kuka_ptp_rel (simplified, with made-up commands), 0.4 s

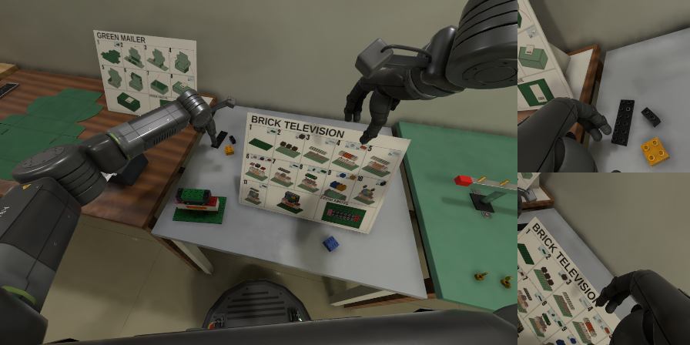R joints 139 63 -113 134 -97 77 -109, 380 -221 362, 0 0 -100, 100 1 0, 46, tips 15 16 125, 24 77 125, 6 77 126, -10 40 66, -22 39 60. L joints 72 21 -80 65 44 -64 68, 647 121 93, -4 -11 -99, -97 -25 7, 44, tips 15 -17 124, 24 -76 125, 6 -76 125, -10 -40 66, -22 -40 59. Torso joints 293. Base. Camera 87 -6 634, 58 -4 -81, -7 -100 0

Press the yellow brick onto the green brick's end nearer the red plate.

R: GRIP(46.0)
L: PTP_REL {A1 -1.98, A2 -9.12, A3 -3.31, A4 -8.41, A5 -7.57, A6 1.29, A7 2.47}
L: GRIP(44.6)
